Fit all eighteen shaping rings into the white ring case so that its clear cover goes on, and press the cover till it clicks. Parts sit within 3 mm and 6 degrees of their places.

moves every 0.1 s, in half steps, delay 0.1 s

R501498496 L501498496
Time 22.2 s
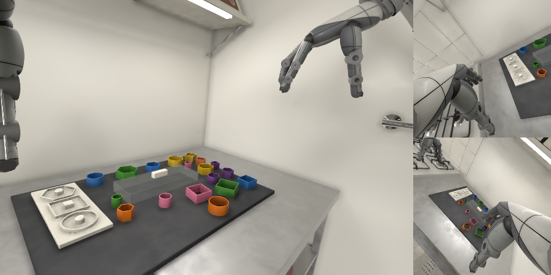C514 R556499357500600500411500546104t509490633i525612635m507613635r489613631e650488372 L452520301500600500589500454104t509510633i525388635m507387635r489387631e462499205

B504500503
B514501512
B526503522
B537504530
B543505536
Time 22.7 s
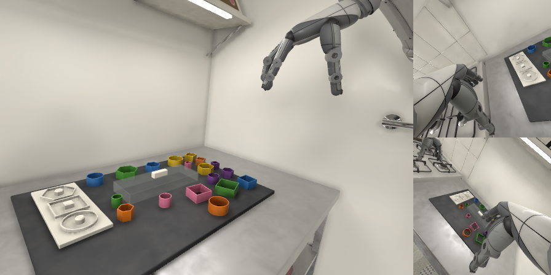C514 R539499357500600500408500540104t509490633i525612635m507613635r489613631e631487378 L439520295500600500592500460104t509510633i525388635m507387635r489387631e454499201

B544506537
B541505534
R511494494 B533504527
B521502518
hold
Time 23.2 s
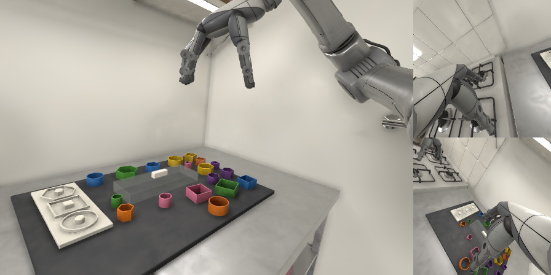C514 R504500356501600500405501530104t509490633i525612635m507613635r489613631e596489387 L412521283501600500595499470104t509510633i525388635m507387635r489387631e439499190

hold
hold
hold
hold
L496502497
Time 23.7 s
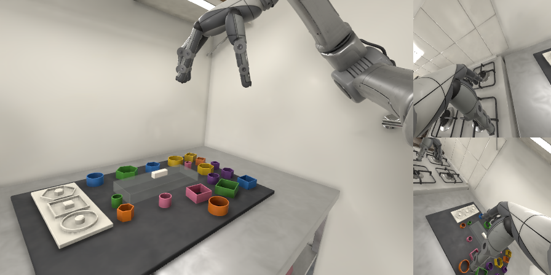C514 R505499355500600500404500530104t509490633i525612635m507613635r489613631e595488387 L413520283500600500595500470104t509510633i525388635m507387635r489387631e439499190

Ri498500500m499491500r500498500
Ri496500500m498468493r499474500
Ri493500500m499444471r499442481
Ri494500500m501451453r500439454
Rm503473457r501464445
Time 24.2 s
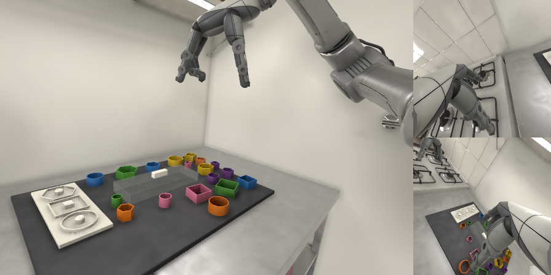C514 R505499356500600500404500530081t509490633i519612635m504563615r487565620e595488387 L413520283500600500595500470104t509510633i525388635m507387635r489387631e439499190

Rm502492476r501490464
Rm500498491r501499486
Rr501500495
hold
Rt500504501i499493501r500500499
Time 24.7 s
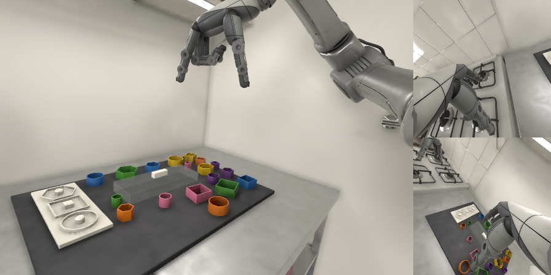C514 R505499356500600500404500530074t509490633i517612634m506547580r489543571e595488387 L413520283500600500595500470104t509510633i525388635m507387635r489387631e439499190

Rt501508501i499490501
Rt502510501i500488501
Rt502510500i500490500
Rt501509500i500490500
Rt502509500i500490500
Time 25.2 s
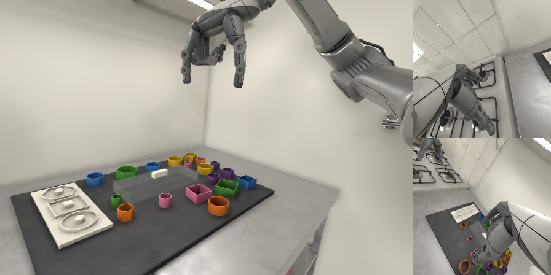C514 R505499356500600500404500530051t511504634i516595635m506547580r489543571e595488387 L413520283500600500595500470104t509510633i525388635m507387635r489387631e439499190

Rt502509500i500490500
Rt502509500i500490500
Rt502509500i500489500
Rt502509500i500495500
Rt501508500i500495500
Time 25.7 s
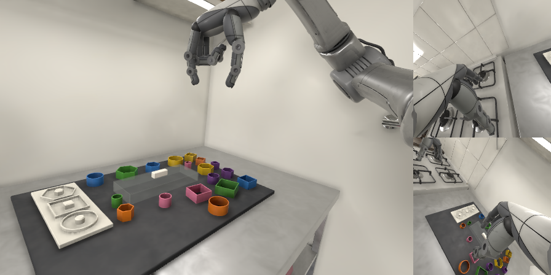C514 R505499356500600500404500530031t513517634i516580636m506547580r489543571e595488387 L413520283500600500595500470104t509510633i525388635m507387635r489387631e439499190

Rt500499500i500498500
Rt500506499i501487498m500500499r500500499
Rt500501500i500499500m500500501r500501500
Rt501504500m500500501r500500501
Rr500500501
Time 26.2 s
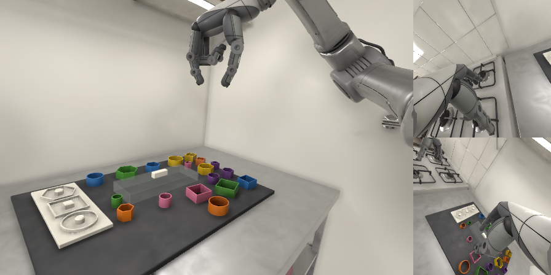C514 R505499356500600500404500530021t514523634i517574635m507547580r489544571e595488387 L413520283500600500595500470104t509510633i525388635m507387635r489387631e439499190

hold
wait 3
R503496496
R505496495
hold
hold
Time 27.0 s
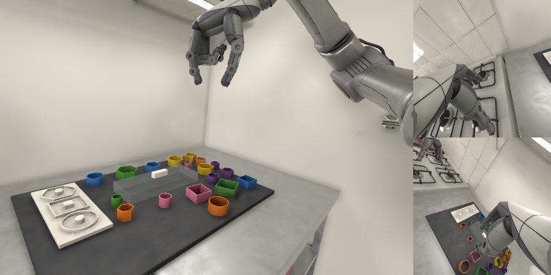C514 R505499355500600500404500530021t514525634i517576636m507547581r489543572e595488387 L413520283500600500595500470104t509510633i525388635m507387635r489387631e439499190

hold
R501498496
R498500498
R494502499498502502500
R490506500496504501500e493504503
R485510503496504501500e489506504
R479514504494504501500e491506505
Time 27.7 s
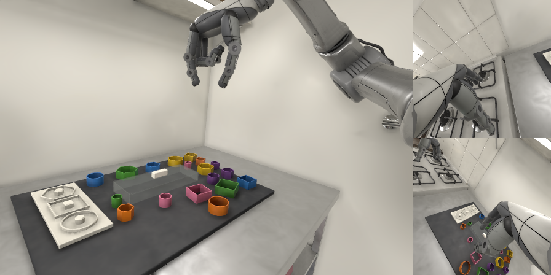C514 R503500356500600498405501531021t514525634i517576636m507547581r489543572e594489387 L413520283500600500595500470104t509510633i525388635m507387635r489387631e439499190

R475520504494504501500e489510506
R471522505493506503500e481514507
R466526506491508503500e481512507
R462530506489508502500e479512506
R457532503489506502500e472512507
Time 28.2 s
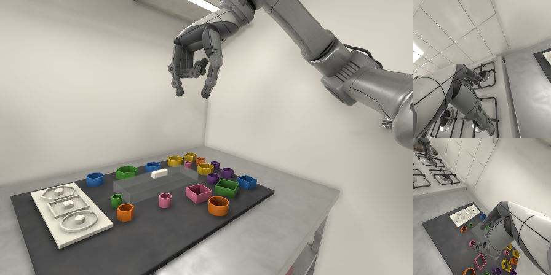C514 R494507358499600490407502537021t514525634i517577636m507547581r489543572e589491389 L413520283500600500595500470104t509510633i525388635m507387635r489387631e439499190

R453536502491508503500e468514509
R451542502491508503500e466510506
R449544499492508501500e464512508
R448546495492508501500e460510507
R446548493494508501500e460502505
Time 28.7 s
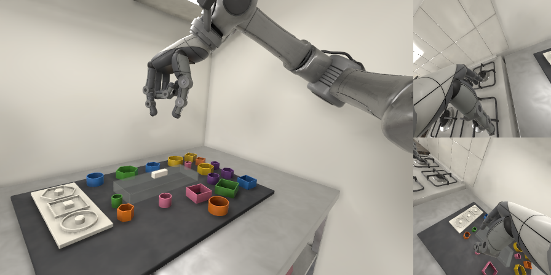C514 R481519358498598481410506543021t514525634i517577636m507547581r489543572e580494390 L413520283500600500595500470104t509510633i525388635m507387635r489387631e439499190

R448550493496508501500e457500503
R451550491496506501500e457502503
R453550492498506500500e453494500
R455552492500506498500e452484498
R457552492502506498500e450482495
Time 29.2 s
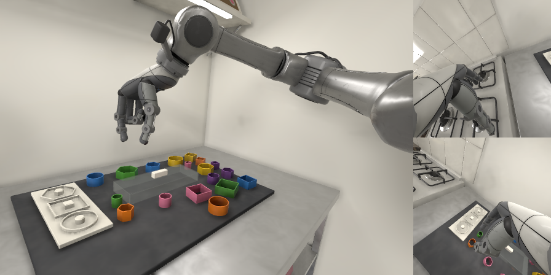C514 R466533357498597478413510548021t514525634i517577636m507547581r489543572e568492391 L413520283500600500595500470104t509510633i525388635m507387635r489387631e439499190

R462548495504506501500e456480494
R468546498506506501500e460482495
R473542501506506499500e459478493
R477540506509504497500e461472491
R480534511508504499500e462470487
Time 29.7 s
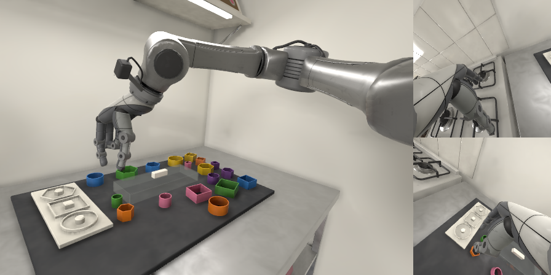C514 R457546357499598481415510552021t514525634i517577636m507547581r489543572e559487389 L413520283500600500595500470104t509510633i525388635m507387635r489387631e439499190

R485530516510506500500e470470489
R491526519510506500500e473472489
R494520521510504500500e476470488
R498516524510504500500e480470488
R499512526510504500500e480474488
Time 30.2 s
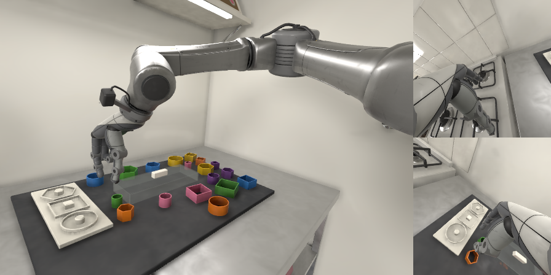C514 R453555363500599489418506556021t514525634i517577636m507547581r489543572e552478386 L413520283500600500595500470104t509510633i525388635m507387635r489387631e439499190

R502508525510504500500e482476489
R504504523510504500500e486478489
R502502521508502499500e486478489
R503502517506502499500e487482492
R504500513506502501500e489486492
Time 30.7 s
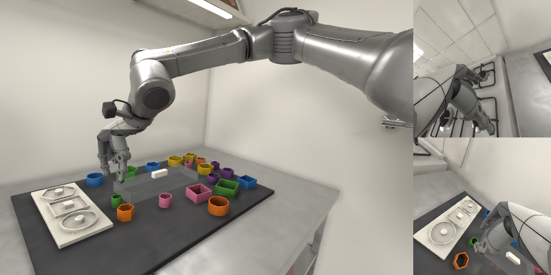C514 R453558370500600497420502559021t514525634i517577636m507547581r489543572e550471384 L413520283500600500595500470104t509510633i525388635m507387635r489387631e439499190

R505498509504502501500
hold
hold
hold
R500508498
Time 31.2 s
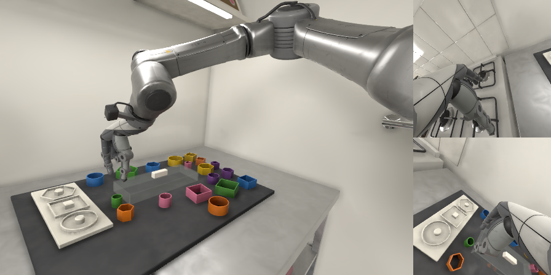C514 R454558373500600500420500560021t514525634i517577636m507547581r489543572e549469383 L413520283500600500595500470104t509510633i525388635m507387635r489387631e439499190

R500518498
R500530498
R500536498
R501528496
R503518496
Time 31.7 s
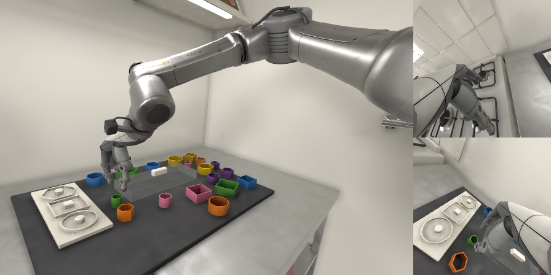C514 R453565373500600500420500560021t514525634i517577636m507547581r489543572e547471383 L413520283500600500595500470104t509510633i525388635m507387635r489387631e439499190

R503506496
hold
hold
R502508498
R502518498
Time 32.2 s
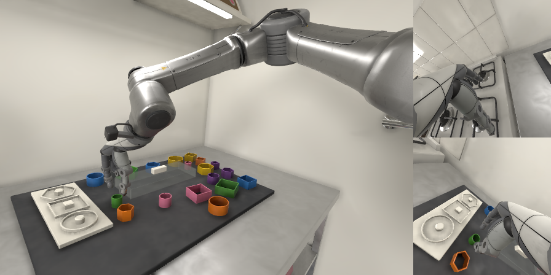C514 R454568373500600500420500560021t514525634i517577636m507547581r489543572e545473383 L413520283500600500595500470104t509510633i525388635m507387635r489387631e439499190

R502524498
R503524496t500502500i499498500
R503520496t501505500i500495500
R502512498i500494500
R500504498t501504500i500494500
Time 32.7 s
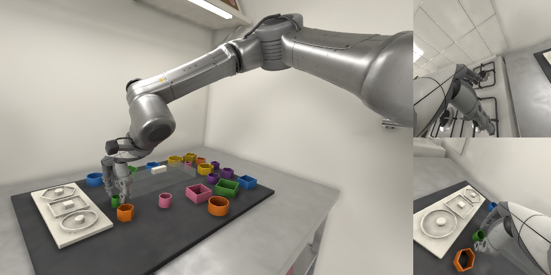C514 R454574373500600500420500560016t515528634i517573636m507547581r489543572e543475383 L413520283500600500595500470104t509510633i525388635m507387635r489387631e439499190

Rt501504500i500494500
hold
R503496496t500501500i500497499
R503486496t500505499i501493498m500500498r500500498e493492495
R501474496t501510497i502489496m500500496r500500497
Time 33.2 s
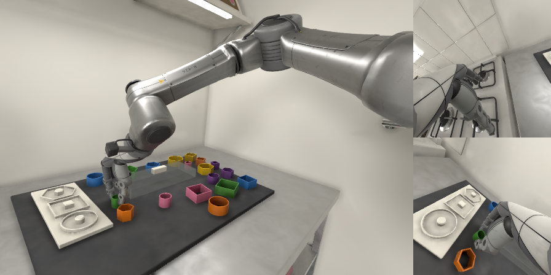C514 R454574373500600500420500561012t515530634i517569636m507547581r489543572e543475383 L413520283500600500595500470104t509510633i525388635m507387635r489387631e439499190

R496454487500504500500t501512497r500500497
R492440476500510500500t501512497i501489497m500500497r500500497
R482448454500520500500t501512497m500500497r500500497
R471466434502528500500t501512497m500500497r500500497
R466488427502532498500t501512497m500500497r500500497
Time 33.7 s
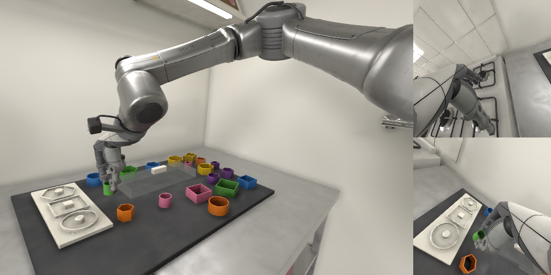C514 R451562366499600500428500569010t515531634i516567635m507548575r489544567e542470381 L413520283500600500595500470104t509510633i525388635m507387635r489387631e439499190

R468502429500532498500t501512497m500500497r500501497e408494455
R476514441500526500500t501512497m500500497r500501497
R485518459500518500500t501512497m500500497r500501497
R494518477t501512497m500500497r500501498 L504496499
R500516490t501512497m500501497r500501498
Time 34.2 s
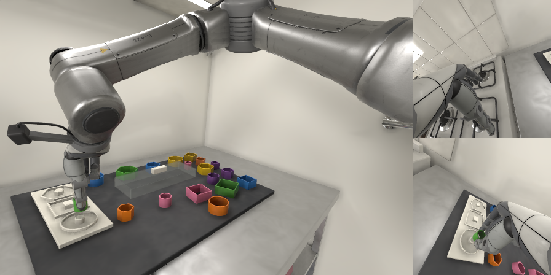C514 R443565351500600500446500584010t515532634i516567635m507548570r489545562e522469372 L413520283500600500595500470104t509510633i525388635m507387635r489387631e439499190

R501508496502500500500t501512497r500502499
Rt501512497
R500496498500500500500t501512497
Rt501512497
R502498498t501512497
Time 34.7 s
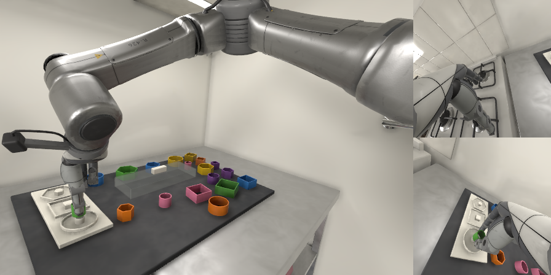C514 R443566351500600500446500584011t515532634i516567635m507549568r489547560e520470371 L413520283500600500595500470104t509510633i525388635m507387635r489387631e439499190

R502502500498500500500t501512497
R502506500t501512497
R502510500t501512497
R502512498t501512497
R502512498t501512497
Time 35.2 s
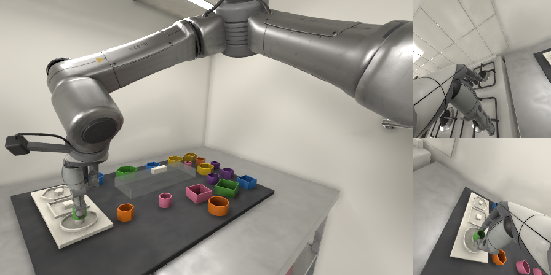C514 R443569351500600499446501584011t515532634i516567635m507549568r489547560e520471371 L413520283500600500595500470104t509510633i525388635m507387635r489387631e439499190

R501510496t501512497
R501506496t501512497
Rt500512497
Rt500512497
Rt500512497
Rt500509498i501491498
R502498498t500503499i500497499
